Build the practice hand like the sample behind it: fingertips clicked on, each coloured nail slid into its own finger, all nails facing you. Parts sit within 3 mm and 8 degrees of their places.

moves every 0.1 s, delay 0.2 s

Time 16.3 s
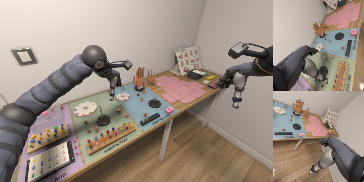C533 R581557335500600500515500599096t515488623i521606624m504606625r487607622l472604602e629550266 L475575366500600500485500401096t515512623i521394624m504394625r487393622l472396602e405566314 E509534

hold
L496500498500503500500
L489499495500508500500
L476499491500516500500
L462499485500525500500
L453499481500532500500
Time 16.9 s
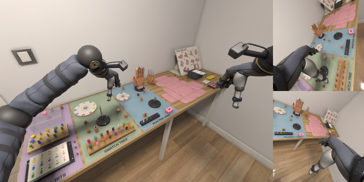C533 R581557335500600500515500599096t515488623i521606624m504606625r487607622l472604602e629550265 L471575365500600500476500403096t515512623i521394624m504394625r487393622l472396602e402566313 E509534

L449498479500535500500
L449498479499536500500
L449498480499536500500
L449498480500536499500
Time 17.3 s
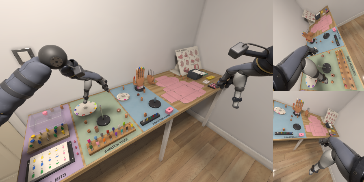C533 R581557335500600500515500599096t515488623i521606624m504606625r487607622l472604602e630550266 L451574357499600500434500425096t515512623i521394624m504394625r487393622l472396602e385567298 E509534

L448498480500537499500
L449498480499536500500
L452499481499534501500
L462500485499527501500
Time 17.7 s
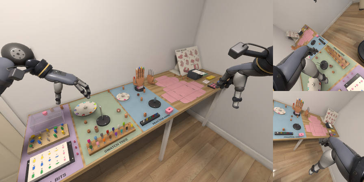C533 R581557335500600500515500599096t515488623i521606624m504606625r487607622l472604602e629550266 L429573348501600501405501470096t515512623i521394624m504394625r487393622l472396602e375566284 E509534

L474500489499519500500
L486500494499511500500
L494500498499504501500
hold
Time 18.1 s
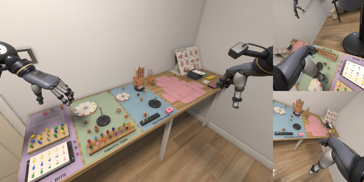C533 R581557335500600500515500599096t515488623i521606624m504606625r487607622l472604602e629550266 L415573342501600501400501505096t515512623i521394624m504394625r487393622l472396602e373565282 E509534

L501500500
hold
hold
R498501499500500501500
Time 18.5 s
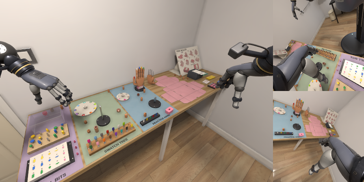C533 R581557335500600500515500599096t515488623i521606624m504606625r487607622l472604602e629550266 L414573341500600500400500507096t515512623i521394624m504394625r487393622l472396602e374565282 E509534

R496502499499500503500
R494503499499499505500
R492504499498499508500e502500496
R490505497497499510500e503499494
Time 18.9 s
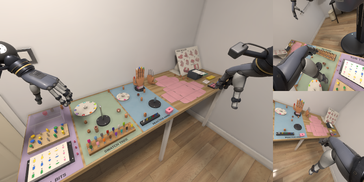C533 R579558335496600499515502599096t515488623i521606624m504606625r487607622l472604602e629551266 L414573341500600500400500507096t515512623i521394624m504394625r487393622l472396602e374565282 E509534

R487505496497499512500e502502496
R484506496496499514500e503504495
R482505495495500517500e504504493
R481504494494500519500e504506493
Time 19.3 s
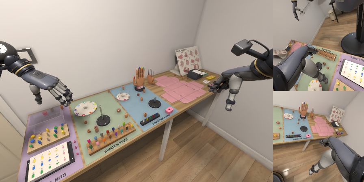C533 R574560334481598495512508599096t515488623i521606624m504606625r487607622l472604602e630551264 L414573341500600500400500507096t515512623i521394624m504394625r487393622l472396602e374565282 E509534

R479502493493501521500e505505491
R478499492492502524500e504503491
R477495491491503526500e504505491
R477492492489504528500e504507491
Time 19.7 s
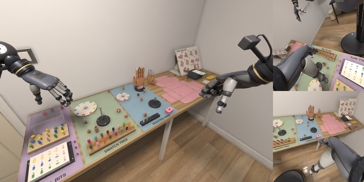C533 R564561330453587486509521597096t515488623i521606624m504606625r487607622l472604602e632553261 L414573341500600500400500507096t515512623i521394624m504394625r487393622l472396602e374565282 E509534

R479487493488506530500e504504489
R482482494486507532500e504505487
R486477496484508534500e506506487
R491472499482510536500e505505487
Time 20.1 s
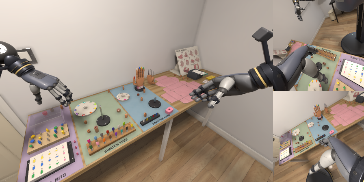C533 R553555327420556478503540592096t515488623i521606624m504606625r487607622l472604602e634555257 L414573341500600500400500506096t515512623i521394624m504394625r487393622l472396602e374565282 E509534

R497469504480512537500e505503486
R504467509478513538500e504503487
R513466514476513540500e505505484
R523467519475514541500e505505483
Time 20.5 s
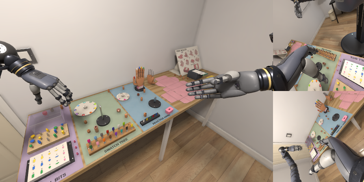C533 R549540328401501485488563577096t515488623i521606624m504606625r487607622l472604602e636557251 L414573341500600500400500506096t515512623i521394624m504394625r487393622l472396602e374565282 E509534

R532470524473516542500e504504484
R540474529473517543500e503504486
R544478534475518543500e502502491
R541483537478519540500e501500497
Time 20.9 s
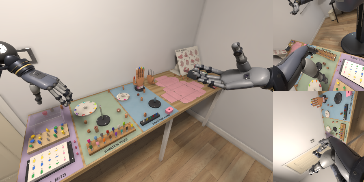C533 R560524338420443518460573555096t515488623i521606624m504606625r487607622l472604602e637558245 L414573341500600500400500506096t515512623i521394624m504394625r487393622l472396602e374565282 E509534

R534489536482520534500e500499503
R526494533485520527500
R521500530485519522500
R518507526485518520500
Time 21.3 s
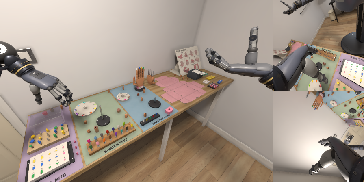C533 R579517356471423556437560549096t515488623i521606624m504606625r487607622l472604602e638559244 L414573341500600500400500506096t515512623i521394624m504394625r487393622l472396602e374565282 E509534

R516514522483518518500e496497515
R515521519481518516500
R514527514479518515500
R515532509478518515500
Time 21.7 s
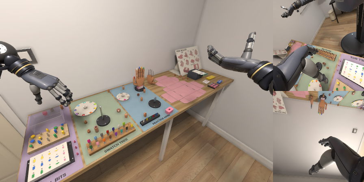C533 R589522368510437577435554553096t515488623i521606624m504606625r487607622l472604602e636558249 L414573341500600500400500507096t515512623i521394624m504394625r487393622l472396602e374565282 E509534

R521535504476519519500
R530536497474520527500e497498508
R535533490474519534500e499501502
R534529485477517537500e500502500
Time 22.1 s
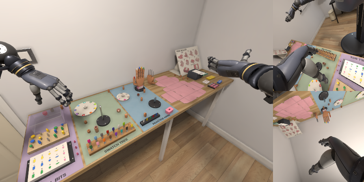C533 R599538371546473585435555552096t515488623i521606624m504606625r487607622l472604602e635555255 L414573341500600500400500507096t515512623i521394624m504394625r487393622l472396602e374565282 E509534

R530525481479516537500e501502496
R525523477479515534500e502502495
R520521473479512530500e503501494
R515520470478509526500e503501493
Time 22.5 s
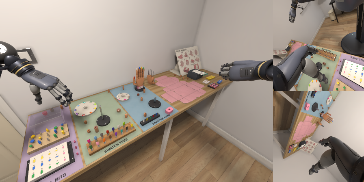C533 R613553364564532570424535554096t515488623i521606624m504606625r487607622l472604602e635556255 L414573341500600500400500506096t515512623i521394624m504394625r487393622l472396602e374565282 E509534

R510518466477506523500e502500494
R506514464477503520500e503500495
R503510463479500518500e502500494
R501506464481497516500
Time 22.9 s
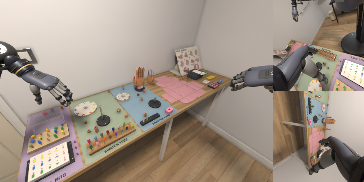C533 R619563349551574544419524554096t515488623i521606624m504606625r487607622l472604602e636556251 L414573341500600500400500506096t515512623i521394624m504394625r487393622l472396602e374565282 E509534

R499502465482495515500
R498498466484494514500
R498495469487494513500
R498494471488494512500
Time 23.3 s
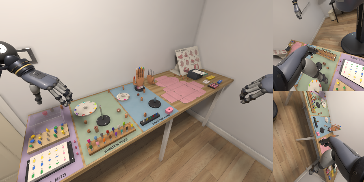C533 R618566332529593522412517544096t515488623i521606624m504606625r487607622l472604602e636556249 L414573341500600500400500506096t515512623i521394624m504394625r487393622l472396602e374565282 E509534

R499493474490494510500
R500493477492494509500
R500493480493494508500
R500494483494494506500
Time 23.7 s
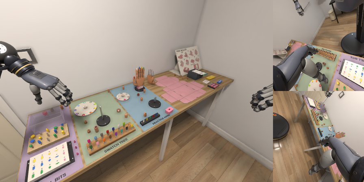C533 R617563319512599508406508533096t515488623i521606624m504606625r487607622l472604602e637556246 L414573341500600500400500506096t515512623i521394624m504394625r487393622l472396602e374565282 E509534

R500494486496495505500
R500495489497497504500
R500497493498498503500
R500499496
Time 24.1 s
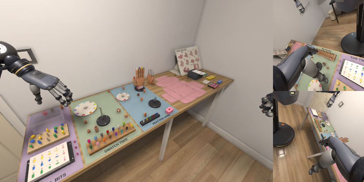C533 R617560312502600502403501525096t515488623i521606624m504606625r487607622l472604602e637555245 L414573341500600500400500506096t515512623i521394624m504394625r487393622l472396602e374565282 E509534

hold
R500500500
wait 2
E499503
E491521
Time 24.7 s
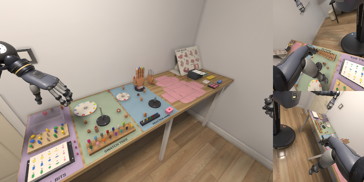C533 R617560311500600500403500524096t515488623i521606624m504606625r487607622l472604602e638555244 L414573341500600500400500506096t515512623i521394624m504394625r487393622l472396602e374565282 E509534

E480549
E470574
E467581
E473565
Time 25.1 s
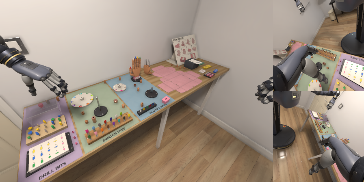C540 R613557317500600500402500519096t515488623i521606624m504606625r487607622l472604602e637553252 L409571338500600500400500502096t515512623i521394624m504394625r487393622l472396602e371563277 E506540

hold
hold
hold
hold
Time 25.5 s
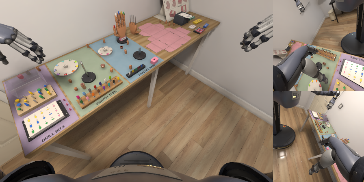C555 R603553332500600500400500509096t515488623i521606624m504606625r487607622l472604602e634548270 L398566331500600500400500491096t515512623i521394624m504394625r487393622l472396602e367558267 E500556

hold
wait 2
B502500499
B507500494
B513500487
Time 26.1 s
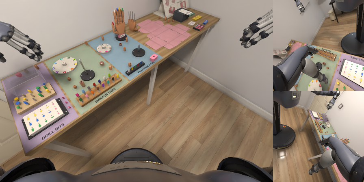C555 R602553333500600500400500508096t515488623i521606624m504606625r487607622l472604602e633548271 L397566331500600500400500491096t515512623i521394624m504394625r487393622l472396602e367558267 E500556

B521500480
B529499475
R502501502 B535499468
B541499463
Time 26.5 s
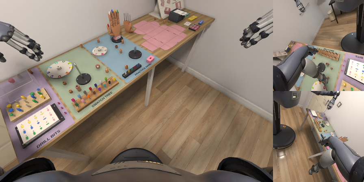C555 R602552333500600500400500508096t515488623i521606624m504606625r487607622l472604602e633548271 L397566331500600500400500491096t515512623i521394624m504394625r487393622l472396602e367558264 E500556

L501500501 B547498459
B553498453
R501501501 B557497449
B561497446
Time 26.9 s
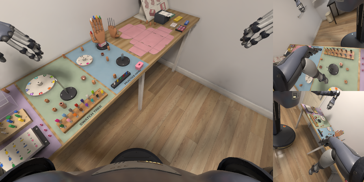C555 R603552333500600500400500508096t515488623i521606624m504606625r487607622l472604602e633548271 L398566331500600500400500491096t515512623i521394624m504394625r487393622l472396602e366558262 E500556

L502500501 B565497443
B568496441
L501500501 B570496438
B571496438
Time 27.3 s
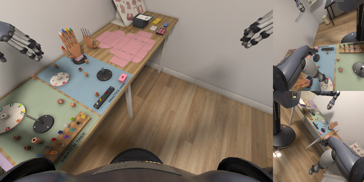C555 R603552332500600500400500508096t515488623i521606624m504606625r487607622l472604602e634548271 L398566331500600500400500491096t515512623i521394624m504394625r487393622l472396602e367558267 E500556

B572496438
B572495436
B571495437
B569496440
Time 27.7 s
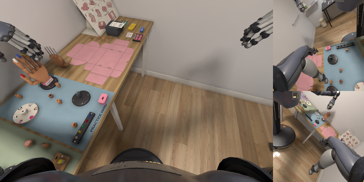C555 R603552332500600500400500508096t515488623i521606624m504606625r487607622l472604602e633548270 L398566331500600500400500491096t515512623i521394624m504394625r487393622l472396602e366558260 E500556

B566496444
B563496445
B560496448
B555497453
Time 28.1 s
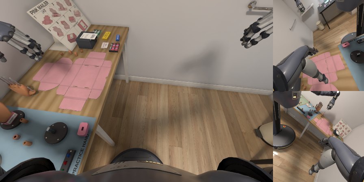C555 R603553332500600500400500508096t515488623i521606624m504606625r487607622l472604602e633548270 L398566331500600500400500491096t515512623i521394624m504394625r487393622l472396602e366558260 E500556

B550497457
B544498462
B539498467
L499499498 B532498473
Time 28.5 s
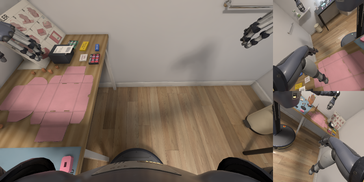C555 R603553332500600500400500508096t515488623i521606624m504606625r487607622l472604602e633548270 L398566331500600500400500491096t515512623i521394624m504394625r487393622l472396602e366558262 E500556

L499499498 B525499479
R500499499 B518499487
R498499499 L499499496 B511499492
hold
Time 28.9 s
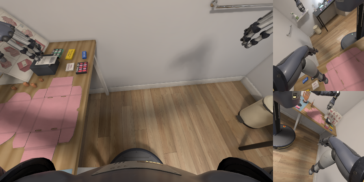C555 R603553332500600500400500508096t515488623i521606624m504606625r487607622l472604602e633548269 L397566331500600500400500491096t515512623i521394624m504394625r487393622l472396602e367558265 E500556

R499499498 B500499502
B499499507
B500499514
B500499521
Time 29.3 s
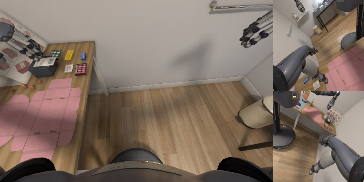C555 R602553333500600500400500508096t515488623i521606624m504606625r487607622l472604602e634548271 L397566331500600500400500491096t515512623i521394624m504394625r487393622l472396602e367558267 E500556

L499501501 B500499528
L498500500 B500499535
R499499499500499500500 B500499540
R499499500 B500499546
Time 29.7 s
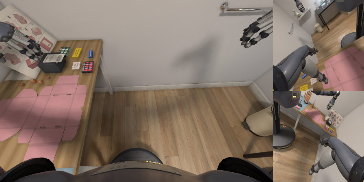C555 R602553333500600500400500508096t515488623i521606624m504606625r487607622l472604602e633548271 L397566331500600500400500491096t515512623i521394624m504394625r487393622l472396602e367558266 E500556

R499500501 L500500499 B500499551
B500499557
B500499562
L499500499 B500499566
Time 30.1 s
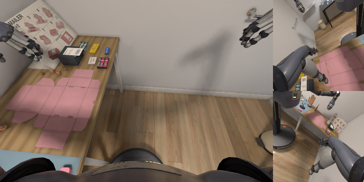C555 R602553333500600500400500508096t515488623i521606624m504606625r487607622l472604602e633548271 L397566331500600500400500491096t515512623i521394624m504394625r487393622l472396602e367558266 E500556

B500499569
B500499572
B500499576
B500499579
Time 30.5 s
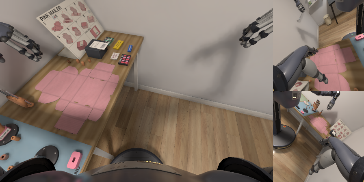C555 R602553333500600500400500508096t515488623i521606624m504606625r487607622l472604602e635548268 L397566331500600500400500491096t515512623i521394624m504394625r487393622l472396602e368558270 E500556

R499499500 B501499581
B501499582
B500499584
B500499585
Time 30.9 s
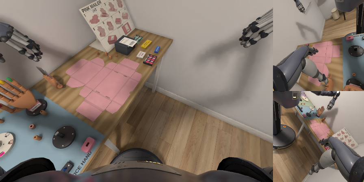C555 R602552333500600500400500508096t515488623i521606624m504606625r487607622l472604602e635548267 L397566331500600500400500491096t515512623i521394624m504394625r487393622l472396602e368558270 E500556

B501499584
R500500499 L499500499 B501498584
L500500500 B500498584
B501498583
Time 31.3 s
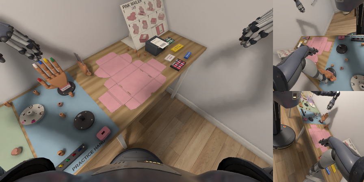C555 R602552333500600500400500508096t515488623i521606624m504606625r487607622l472604602e635548267 L397566331500600500400500491096t515512623i521394624m504394625r487393622l472396602e368558270 E500556

B501498580
B501498578
B501498576
B501498572
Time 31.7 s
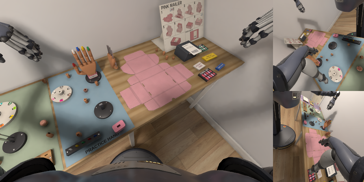C555 R602553333500600500400500508096t515488623i521606624m504606625r487607622l472604602e635548267 L397566331500600500400500491096t515512623i521394624m504394625r487393622l472396602e368558270 E500556

B501498569
B501498564
B502498560
B502498555
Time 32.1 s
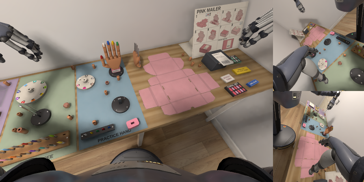C555 R602553333500600500400500508096t515488623i521606624m504606625r487607622l472604602e634548268 L397566331500600500400500491096t515512623i521394624m504394625r487393622l472396602e368558269 E500556

R501500500 L501500501 B502498551
B501497546
B501497540
B501497534
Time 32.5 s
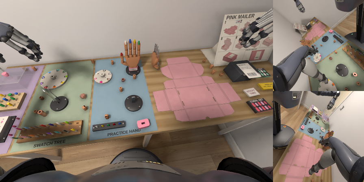C555 R602553333500600500400500508096t515488623i521606624m504606625r487607622l472604602e634548269 L397566331500600500400500491096t515512623i521394624m504394625r487393622l472396602e368558268 E500556

R501500499 L501499500 B502497527
B501497521
L501500501 B501497516
R501500499 L501500500 B501497509
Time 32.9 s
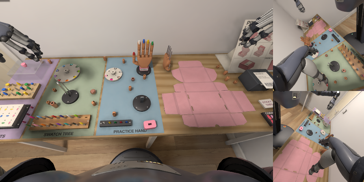C555 R602552333500600500400500508096t515488623i521606624m504606625r487607622l472604602e634548271 L397566331500600500400500491096t515512623i521394624m504394625r487393622l472396602e367558267 E500556

hold
hold
B500500500
R500496500e500497500 L500496500e500497500
